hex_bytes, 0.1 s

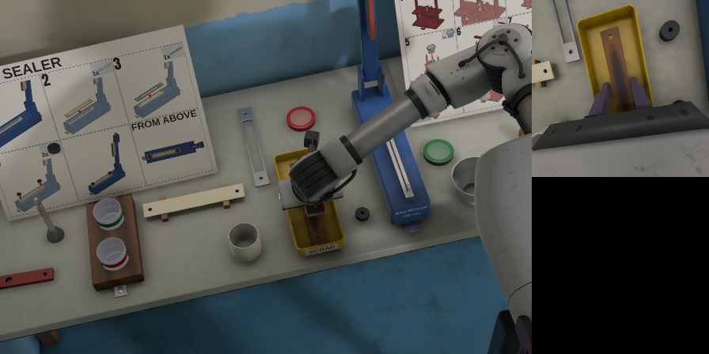R -63 1364 957, -9 90 44, 98 1 19, 35. Camera 1384, -8 80 59, 99 10 0

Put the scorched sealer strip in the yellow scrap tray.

80080080080080080095A
